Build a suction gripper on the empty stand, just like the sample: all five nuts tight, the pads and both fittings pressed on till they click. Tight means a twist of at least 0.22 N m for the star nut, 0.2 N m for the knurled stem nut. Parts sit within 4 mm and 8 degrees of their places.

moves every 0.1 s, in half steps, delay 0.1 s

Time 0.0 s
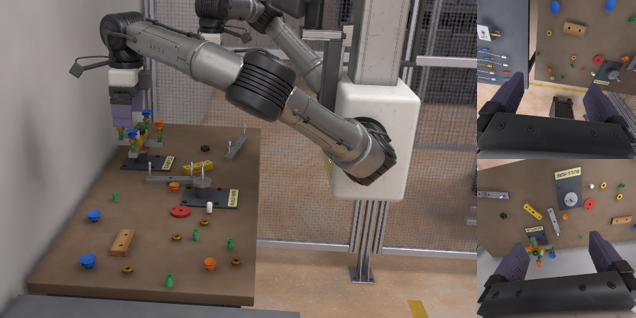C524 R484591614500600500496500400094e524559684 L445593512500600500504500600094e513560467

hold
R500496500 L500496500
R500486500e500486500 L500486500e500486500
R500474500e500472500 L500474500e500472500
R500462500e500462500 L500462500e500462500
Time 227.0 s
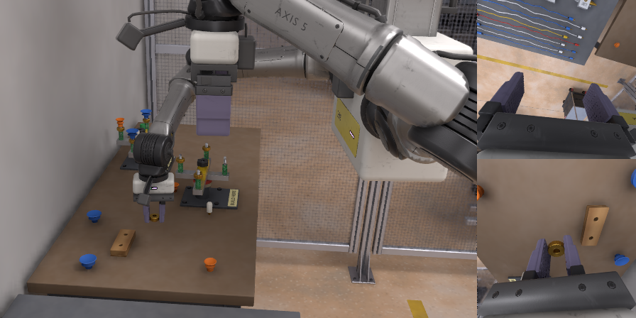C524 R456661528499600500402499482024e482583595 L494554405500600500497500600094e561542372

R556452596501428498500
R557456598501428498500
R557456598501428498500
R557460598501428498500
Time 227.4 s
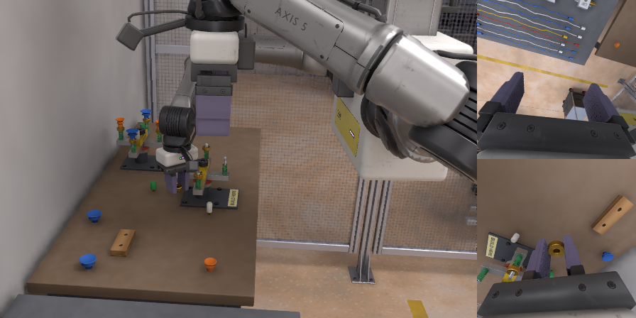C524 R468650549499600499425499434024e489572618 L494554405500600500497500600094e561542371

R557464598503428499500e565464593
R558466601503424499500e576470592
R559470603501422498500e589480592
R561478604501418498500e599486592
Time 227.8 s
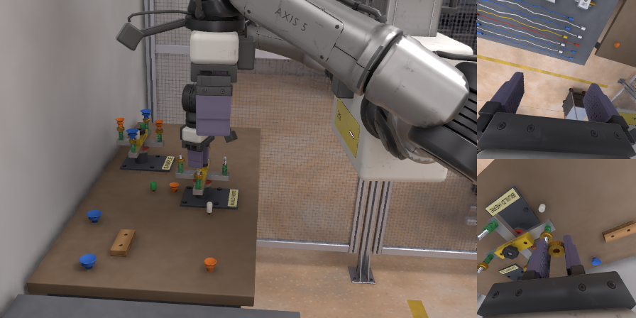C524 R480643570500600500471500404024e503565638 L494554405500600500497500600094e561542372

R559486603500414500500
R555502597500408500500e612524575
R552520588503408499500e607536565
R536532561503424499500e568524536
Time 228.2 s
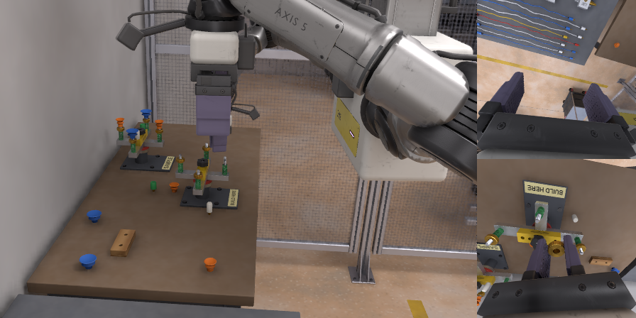C524 R493641591500600499535499406024e526566657 L494554405500600500497500600094e561542371

R517536531500446500500
R503524510500472500500
R501510503
hold
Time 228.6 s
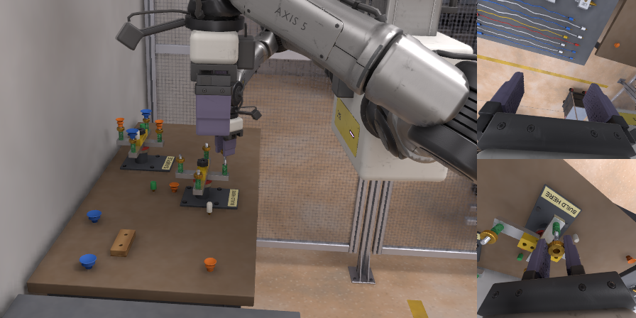C524 R496647597500600500564500423024e536570662 L494554405500600500497500600094e561542371

hold
R500500500
hold
R500504500
R500512500
R500522500
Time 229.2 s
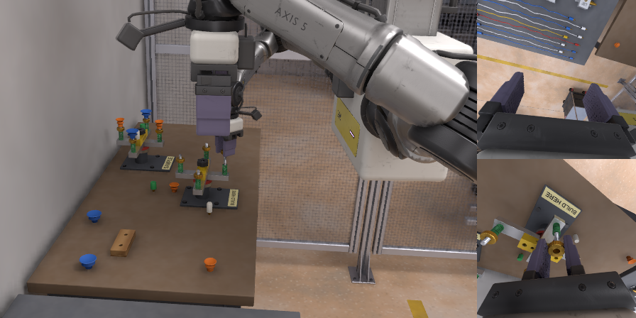C524 R496648597500600500563500423024e535570662 L494554405500600500497500600094e561542372

R500526500
R500526500
R500524500
R502516501500524500500e503518499
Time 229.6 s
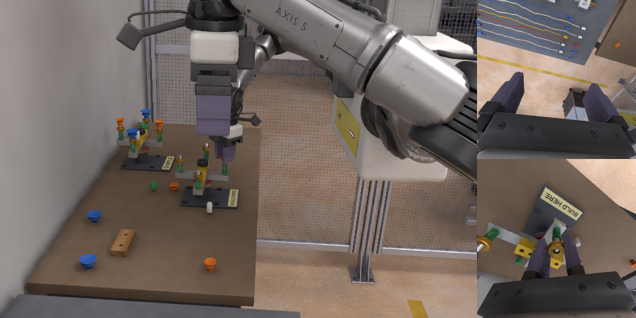C524 R496653597500600500563500423024e534572661 L494554405500600500497500600094e561542372

R500506500500570500500
R500504500500604500500
R500504500500616500500
R500504500500618500500
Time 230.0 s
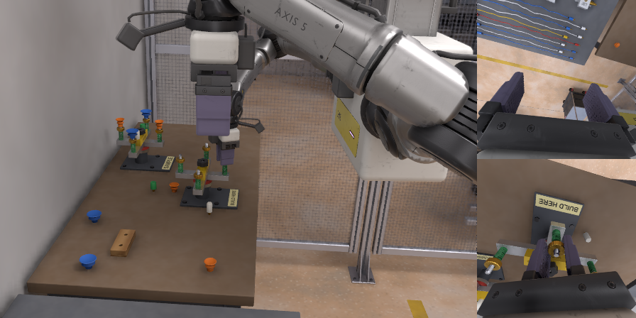C524 R496654597500600500525500403024e534575661 L494554405500600500497500600094e561542372

R500504500500618500500e504508501
R500504500500618500500
R500504500500618500500
R500504500500616500500e500502500
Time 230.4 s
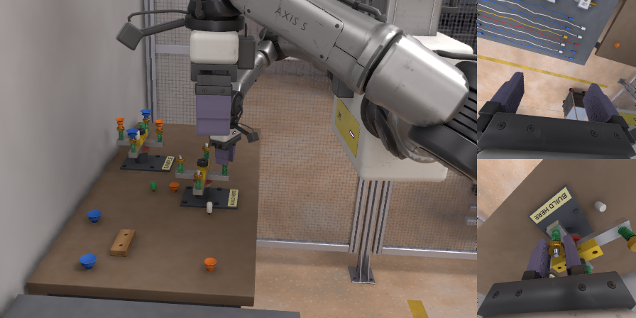C524 R496654597500600500442500418024e535577662 L494554405500600500497500600094e561542372

R500504500500616500500
R500504500500618500500
R500504500500618500500
R500504500500618500500
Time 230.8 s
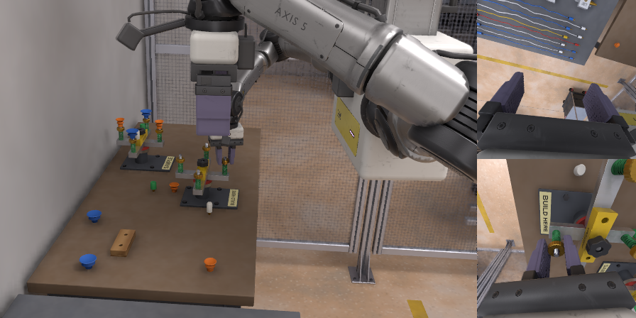C524 R496654597500600500400500490024e536578662 L494554405500600500497500600094e561542371

R500504500500618500500e502506501
R500504500500618500500
R500504500500618500500
R500504500500618500500e500502500
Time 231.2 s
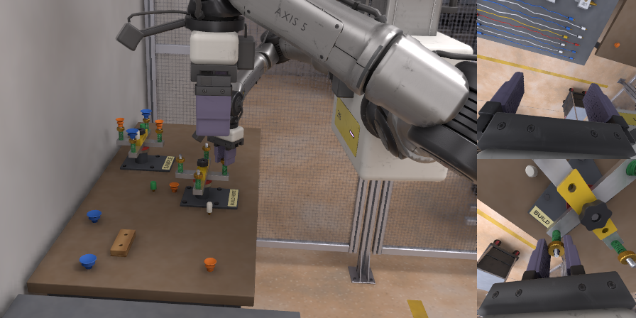C524 R496654597500600500428500569024e537579662 L494554405500600500497500600094e561542372

R500504500500618500500
R500504500500618500500
R500504500500616500500
R500504500500616500500e502506501
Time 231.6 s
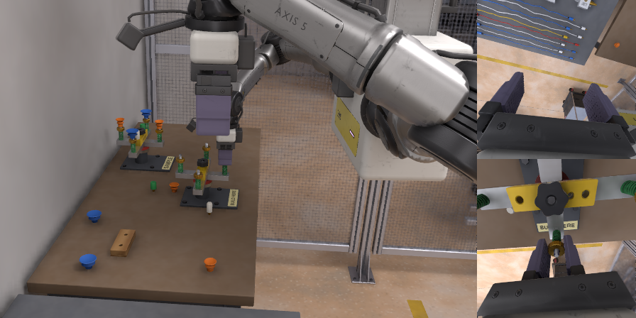C524 R496654597500600500506500600024e537580662 L494554405500600500497500600094e561542371

R500504500498618499500
R500504500498618499500
R500504500500618500500e500502500
R500504500500618500500
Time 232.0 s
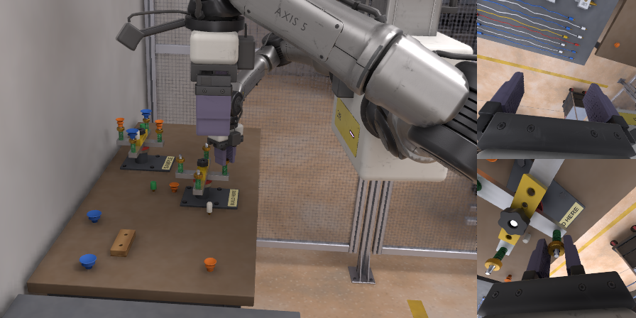C524 R496655597500600500580500560024e538582662 L494554405500600500497500600094e561542372

R500504500500618500500
R500504500500592500510
R500504500500546500507
hold
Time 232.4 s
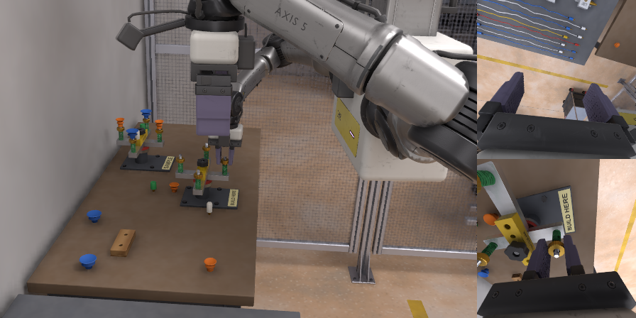C524 R496655597500600500599500485024e538582663 L494554405500600500497500600094e561542372

hold
R500500500500472500500
R500500500500426500500e496494499
R500498500500394500500
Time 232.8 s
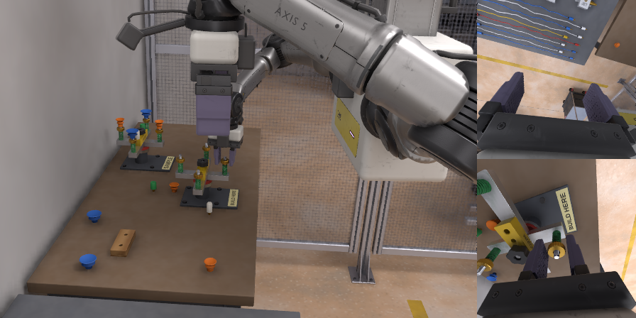C524 R496655597500600500599500487031e538583662 L494554405500600500497500600094e561542372

R500498500500382500500
R502500501500380500500e496492499
R500500500500380500500
R498498499500380500500
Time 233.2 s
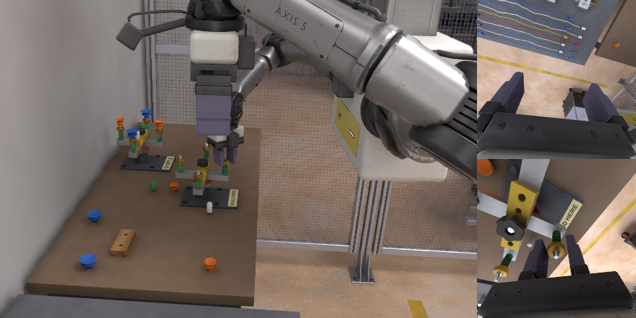C524 R496655597500600500576500565031e538581662 L494554405500600500497500600094e561542372

R500500500500382500500
R500500500500382500500e496494499
R500500500500382500500
R499500502500380500500
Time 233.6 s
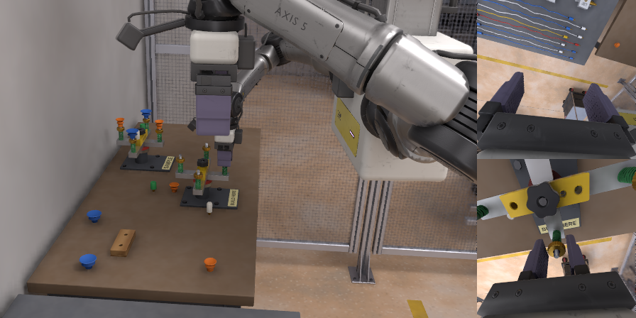C524 R496655597500600500498500600031e537580662 L494554405500600500497500600094e561542372

R502500501500380500500e496492499
R500500500500380500500
R498498499500380500500
R500500500500382500500
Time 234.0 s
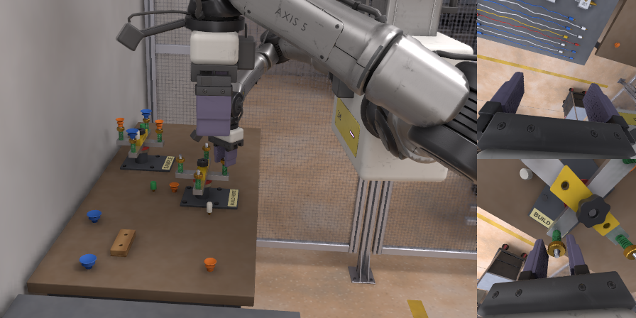C524 R496655597500600500421500561031e536579662 L494554405500600500497500600094e561542372

R502500501498382499500e496488499
R500500500498382499500
R497498501500380500500
R500500500500380500500
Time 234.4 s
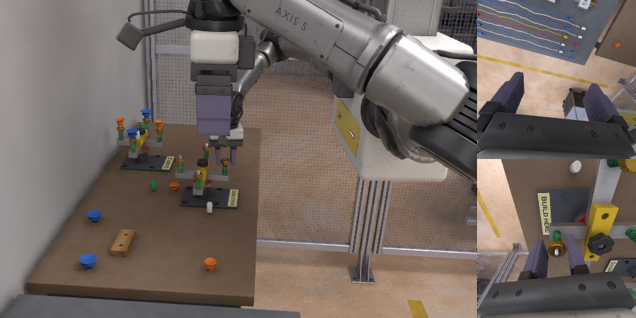C524 R496655597500600500402500478031e536577662 L494554405500600500497500600094e561542372

R501500498500380500500
R500500500500382500500e494490498
R500500500500382500500
R500500500500382500500
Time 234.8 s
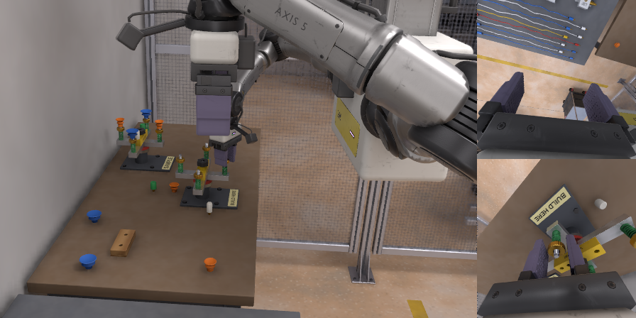C524 R496655597500600500456500410031e535576662 L494554405500600500497500600094e561542371

R500500500500380500500
R500500500500380500500e494492498
R500500500500382500500
R500498500500408500469
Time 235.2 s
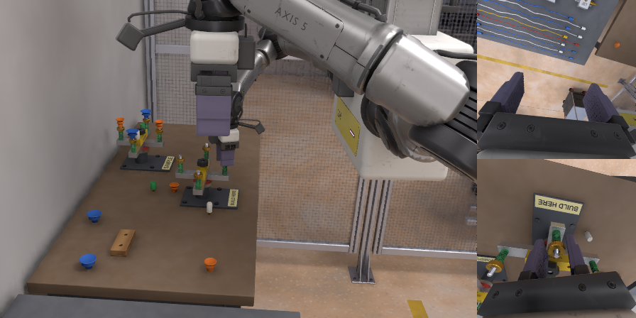C524 R496655597500600500541500409031e534575661 L494554405500600500497500600094e561542371

R500500500500454500500
hold
R500500500
hold
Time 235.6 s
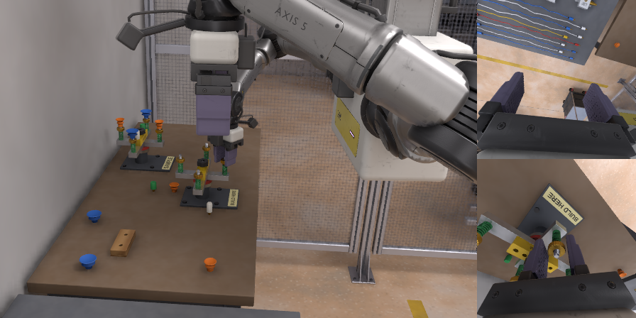C524 R496655597500600500575500434031e534574661 L494554405500600500497500600094e561542372

hold
hold
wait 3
R500500500500550500500
R500500500500598500500e502504501
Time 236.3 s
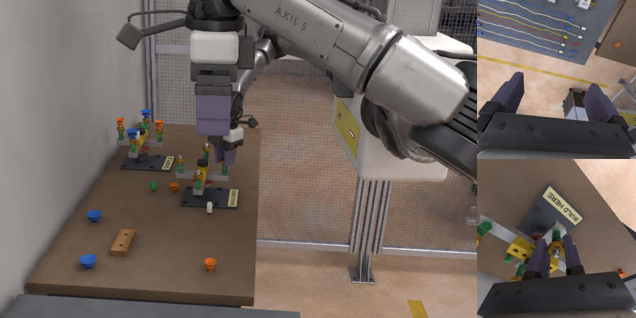C524 R496655597500600500575500434024e534574661 L494554405500600500497500600094e561542372

R500500500500618500500
R500500500500620500500
R500500500500618500500e502504501
R500500500500618500500
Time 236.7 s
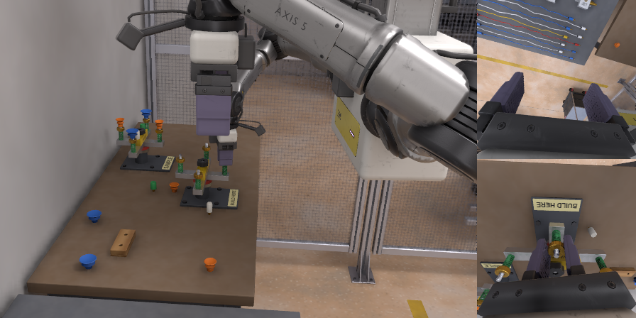C524 R496655597500600500505500400024e535576662 L494554405500600500497500600094e561542371

R500500500500620500500
R500500500500620500500
R500500500500620500500e502504501
R500500500500618500500
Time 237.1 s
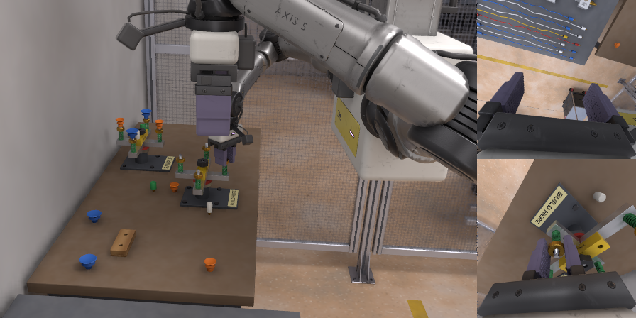C524 R496655597500600500426500433024e536577662 L494554405500600500497500600094e561542372

R500500500500618500500
R500500500500620500500e500500500
R500500500500620500500
R500500500500618500500
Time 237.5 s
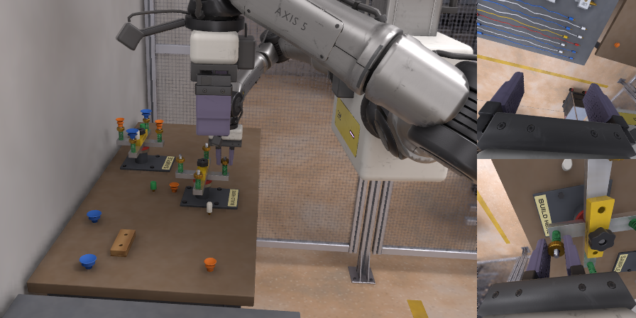C524 R496655597500600500401500515024e536578662 L494554405500600500497500600094e561542372

R500500500500618500500
R500500500500618500500
R500500500500620500500e502504501
R500500500500620500500
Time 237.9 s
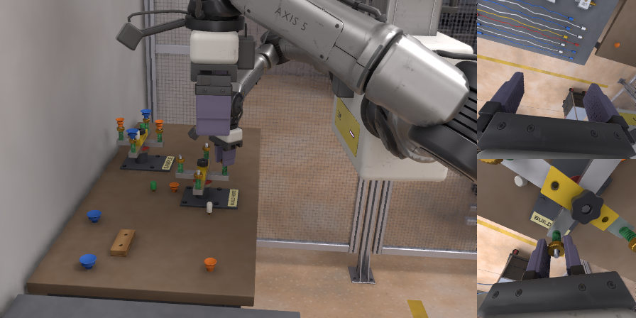C524 R496655597500600500448500586024e537580662 L494554405500600500497500600094e561542371

R500500500500620500500
R500500500500620500500
R500500500500618500500e503500503
R500500500500618500500
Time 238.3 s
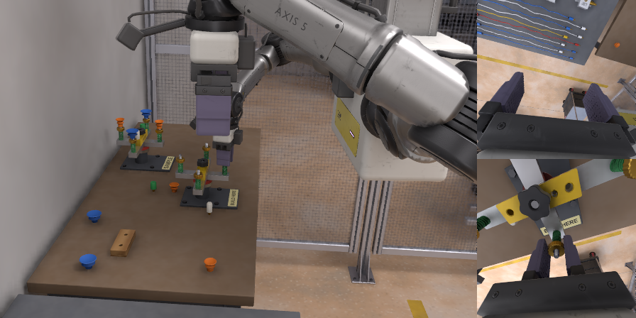C524 R496655597500600500534500594024e537581662 L494554405500600500497500600094e561542372

R500500500500618500500
R500500500500620500500
R500500500500620500500e501498503
R500500500500612500510
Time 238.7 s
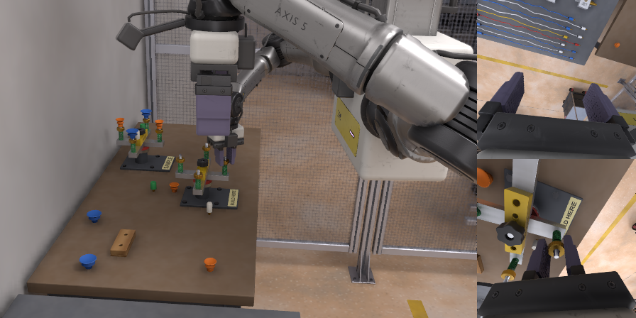C524 R496655597500600500594500534024e538582662 L494554405500600500497500600094e561542371

R500500500500568500507
R500500500500526500500
hold
R500500500500492500500
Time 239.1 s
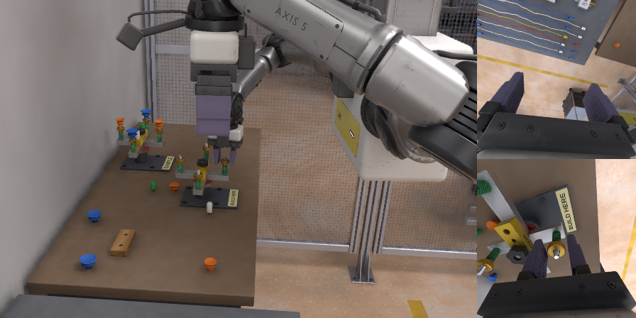C524 R496655597500600500598500481034e538582662 L494554405500600500497500600094e561542372

R500500500500450500500
R500500500500406500500
R500500500500384500500
R500500500500382500500e497490501
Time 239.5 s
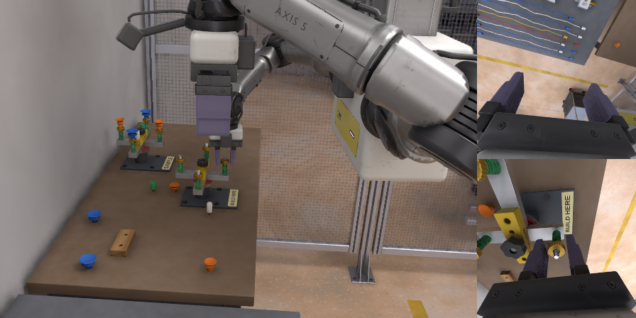C524 R496655597500600500599500516031e538582662 L494554405500600500497500600094e561542372

R500500500500380500500
R500498500500382500500
R500500500500380500500
R500500500500380500500e496494499
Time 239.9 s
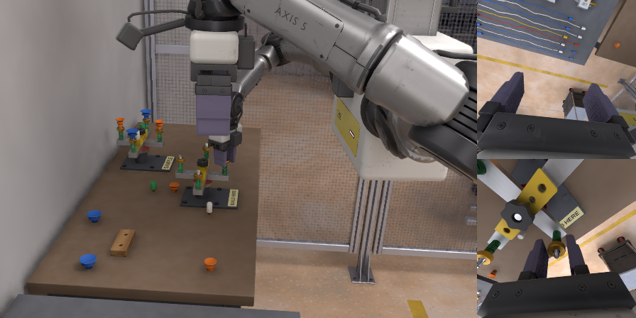C524 R496655597500600500550500587031e537581662 L494554405500600500497500600094e561542371

R500500500500382500500
R500500500500382500500
R502500501500380500500e498494499
R500500500500380500500
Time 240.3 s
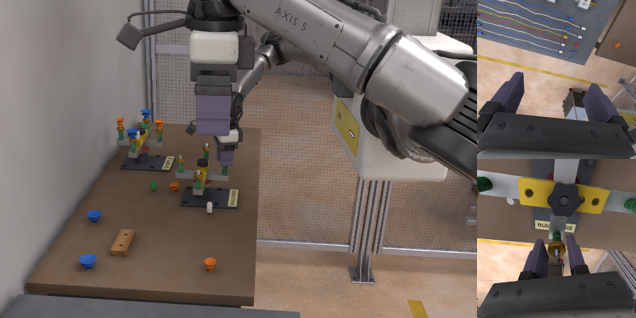C524 R496655597500600500465500594031e537580662 L494554405500600500497500600094e561542372

R498500499500382500500
R500500500500382500500e496492499
R500500500500380500500
R499500502500380500500
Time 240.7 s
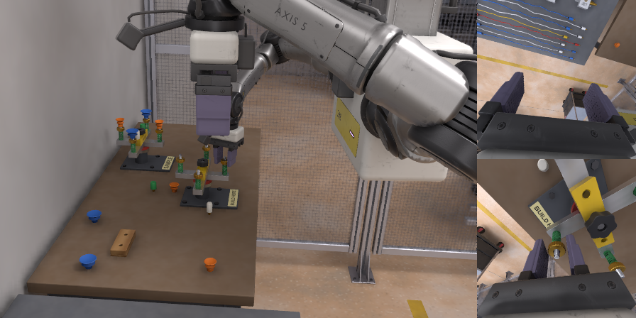C524 R496655597500600500405500532031e536579662 L494554405500600500497500600094e561542372

R500500500500382500500e494490498
R500498500500382500500
R500498500500380500500
R500500500500380500500
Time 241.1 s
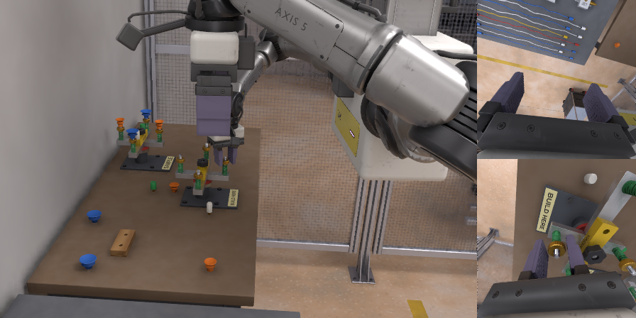C524 R496655597500600500415500447031e535577662 L494554405500600500497500600094e561542371

R500500500500380500500
R500500500500382500500e494490498
R500500500500382500500
R500500500500380500500
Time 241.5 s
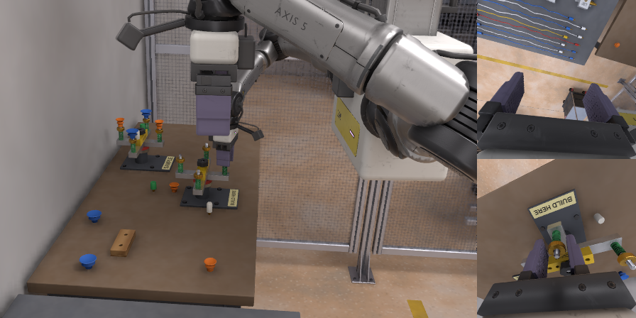C524 R496655597500600500488500401031e535576662 L494554405500600500497500600094e561542371

R500502500500382500500
R500500500500390500469e494492498
R500500500500430500500
R500498500500474500500
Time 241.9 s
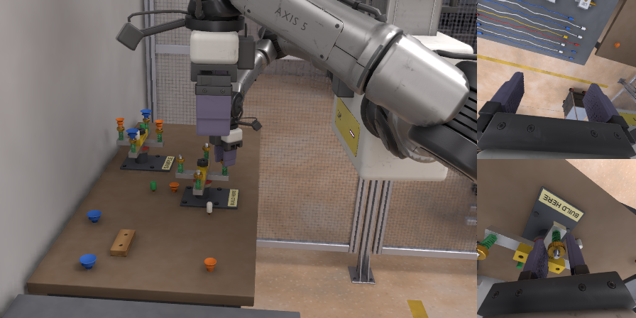C524 R496655597500600500567500426031e534574661 L494554405500600500497500600094e561542372

R500500500
hold
hold
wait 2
R500500500500550500500
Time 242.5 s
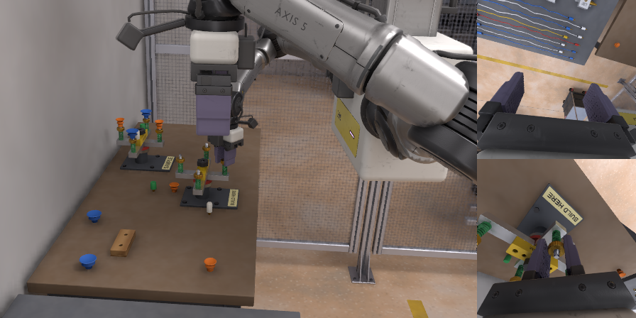C524 R496655597500600500575500434024e534574661 L494554405500600500497500600094e561542372

R500500500500598500500
R500500500500618500500e504506501
R500500500500618500500
R500500500500618500500
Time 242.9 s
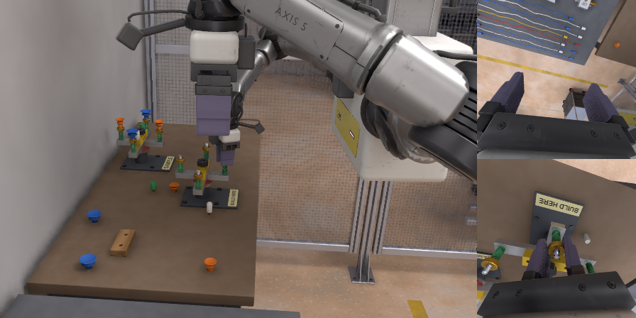C524 R496655597500600500528500404024e535575662 L494554405500600500497500600094e561542372

R500500500500620500500e499504497
R500500500501620498500
R500500500500620500500
R500500500500618500500
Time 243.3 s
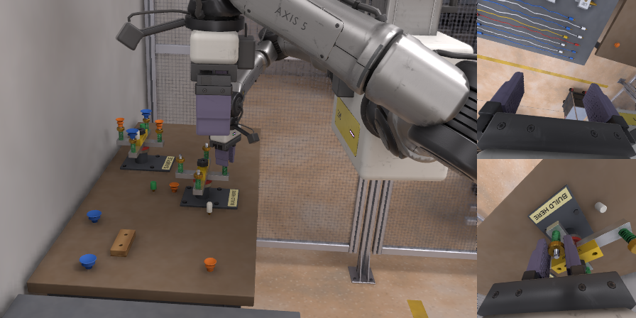C524 R496655597500600500443500418024e535576662 L494554405500600500497500600094e561542371

R500500500500618500500e502506501
R500500500500620500500
R500500500500620500500
R500500500500620500500e502504501
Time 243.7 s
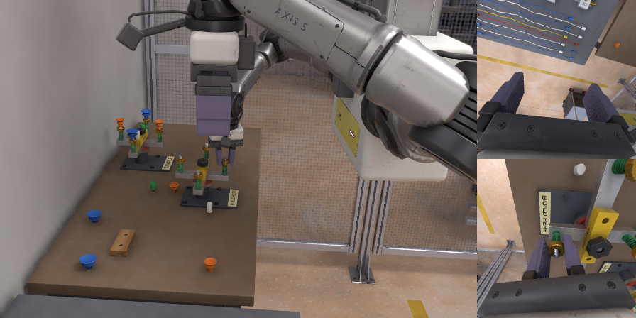C524 R496655597500600500400500492024e536578662 L494554405500600500497500600094e561542371

R500500500500618500500
R500500500500618500500
R500500500500620500500e502504501
R500500500500620500500
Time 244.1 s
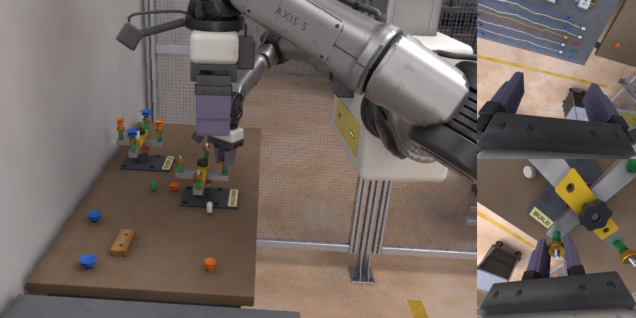C524 R496655597500600500430500572024e536580662 L494554405500600500497500600094e561542372

R500500500500620500500
R500500500500620500500e503500503
R500500500500618500500
R500500500500618500500
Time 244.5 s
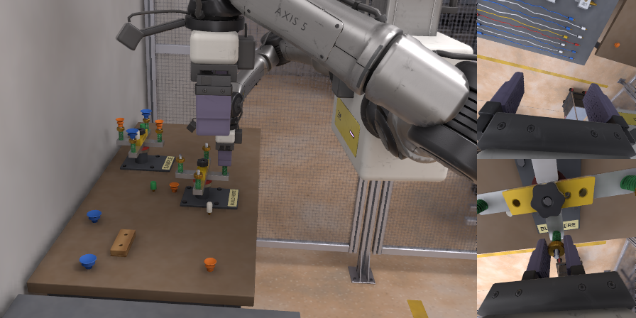C524 R496655597500600500512500599024e537580662 L494554405500600500497500600094e561542372

R500500500500618500500
R500500500500620500500
R500500500500620500500e502502501
R500500500500618500500
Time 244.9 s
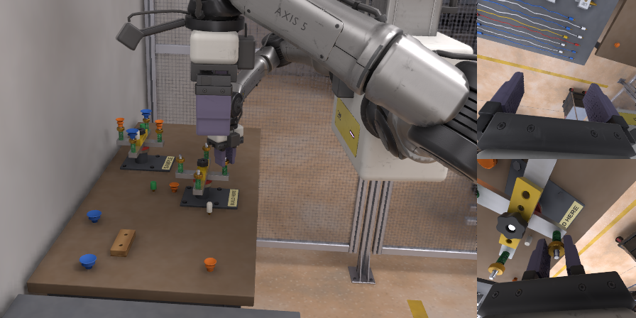C524 R496655597500600500585500553024e538582662 L494554405500600500497500600094e561542372

R500500500500610500510
R500500500500570500507
R500500500500526500500
hold
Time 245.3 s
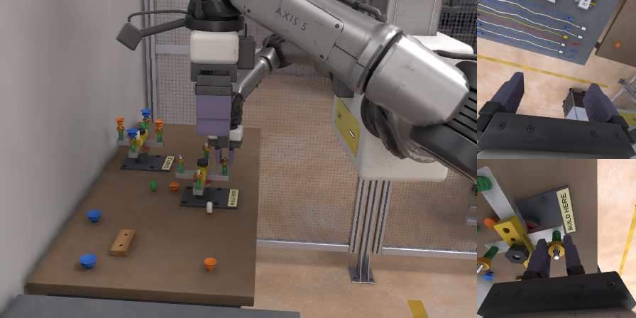C524 R496655597500600500598500483024e538583662 L494554405500600500497500600094e561542372

hold
hold
R500500500500492500500
R500500500500450500500
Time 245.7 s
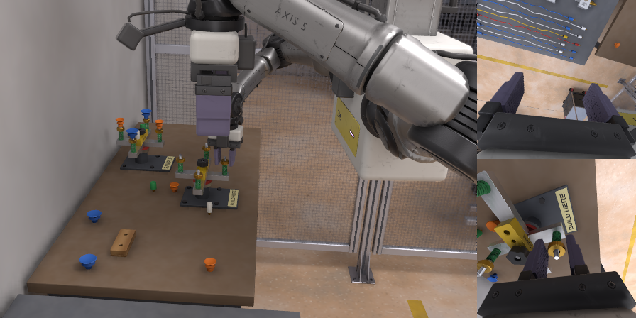C524 R496655597500600500598500481031e538583662 L494554405500600500497500600094e561542372

R500500500500406500500e494492498
R500500500500386500500
R500500500499382502500
R500500500500380500500
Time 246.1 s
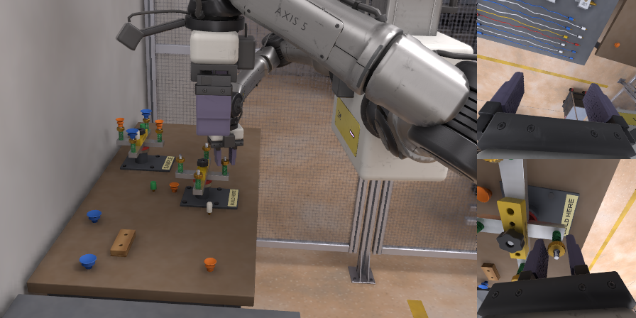C524 R496655597500600500593500537031e538582662 L494554405500600500497500600094e561542371

R502500501500380500500e496492499
R500500500500382500500
R500500500500382500500
R500500500500382500500
